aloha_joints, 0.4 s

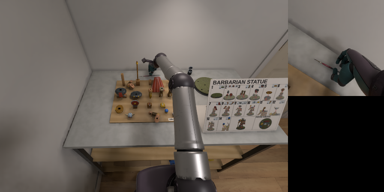R joints 2 72 14 34 -2 38 -2, 840 82 23, -2 17 -99, 100 8 0, 7, tips 18 31 106, 18 63 108, 6 43 75, -10 40 66, -22 39 59. Torso joints 634. Base. Camera 22 152 678, 66 -2 -75, -3 -100 0
[0.037, 1.258, 0.241, 0.589, -0.033, 0.666, -0.041, 0.07, 0.018, 0.031, 0.106, 0.018, 0.063, 0.108, 0.006, 0.043, 0.075, -0.010, 0.040, 0.066, -0.022, 0.039, 0.059, 0.634, 0.000, 0.000, 0.000]

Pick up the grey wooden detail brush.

[0.038, 1.271, 0.242, 0.597, -0.032, 0.645, -0.045, 0.07, 0.017, 0.031, 0.106, 0.018, 0.063, 0.107, 0.006, 0.043, 0.075, -0.010, 0.040, 0.066, -0.021, 0.039, 0.059, 0.634, 0.000, 0.000, 0.000]
